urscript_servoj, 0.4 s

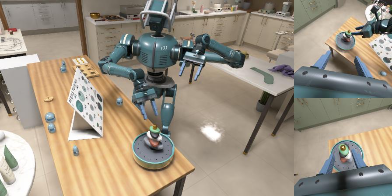R joints 85 7 -74 66 -111 60 13, 636 86 238, 48 48 -74, 71 -71 0, 53. L joints 105 71 -69 127 -90 83 39, 432 236 376, 63 -23 -74, -34 -94 0, 74. Torso joints 403. Base. Camera 1370 202 820, -82 -16 -55, -22 98 5
servoj([1.4765, 0.1266, -1.2883, 1.1533, -1.9316, 1.0528, 0.2312]) # right
rq_move(133) # right
servoj([1.8408, 1.2311, -1.1965, 2.2122, -1.5727, 1.4401, 0.6824]) # left
rq_move(84) # left
set_torso([0.403])
set_base([0.000, 0.000, 0.0000])

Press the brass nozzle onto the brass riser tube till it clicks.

servoj([1.5121, 0.3065, -1.2522, 1.4430, -1.9059, 1.1595, 0.3392]) # right
rq_move(89) # right
set_base([0.000, 0.000, 0.0001])
